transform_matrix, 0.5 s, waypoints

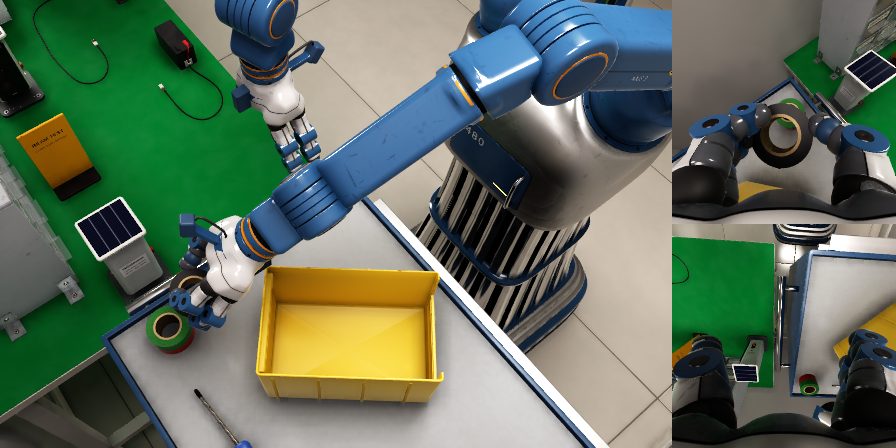R 535 -132 1152, 0 0 -100, 0 100 0, 115, tips 0 -72 116, 15 70 117, -15 70 117. L 748 -12 1113, 69 -29 -66, -50 -85 -16, 42, tips 0 34 115, 15 -21 114, -15 -41 118. Camera 810 370 1913, -29 -37 -88, -79 61 0
right matrix: -1.000 0.000 -0.001 0.535 0.000 1.000 0.000 -0.132 0.001 0.000 -1.000 1.152; gripper: 0.115; thumb: 0.000 -0.072 0.116; index: 0.015 0.070 0.117; middle: -0.015 0.070 0.117
left matrix: 0.515 -0.503 0.695 0.748 -0.439 -0.850 -0.290 -0.012 0.737 -0.155 -0.658 1.113; gripper: 0.042; thumb: 0.000 0.034 0.115; index: 0.015 -0.021 0.114; middle: -0.015 -0.041 0.118

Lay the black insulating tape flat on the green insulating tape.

right matrix: -1.000 0.001 0.000 0.535 0.001 1.000 0.000 -0.132 0.000 0.000 -1.000 1.152
left matrix: 0.511 -0.510 0.692 0.784 -0.443 -0.846 -0.297 -0.028 0.737 -0.155 -0.658 1.070; gripper: 0.027; thumb: 0.000 0.022 0.112; middle: -0.011 -0.019 0.112
